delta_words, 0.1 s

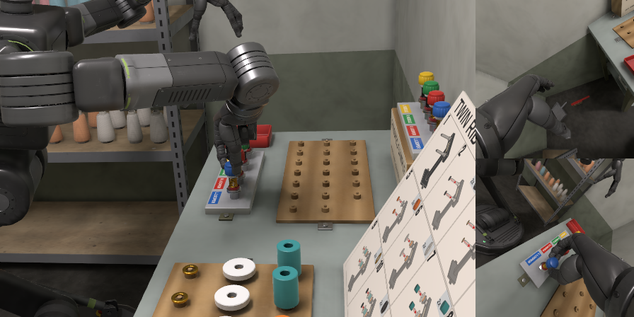R -42 428 994, -1 100 4, -26 -4 96, 19, tips 11 30 124, 24 62 125, 6 65 125, -10 43 56, -22 42 51. L -79 312 1562, 0 100 0, -99 0 -12, 96, tips 15 12 123, 21 -106 124, 4 -106 125, -13 -107 122, -28 -104 102. Base. Camera 508, -3 39 92, 100 7 0

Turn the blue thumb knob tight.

R right 1 up 1 tipaway 0 close 15t512521493i498491497m499488495r500500500l500500500 L right 0 B500500500
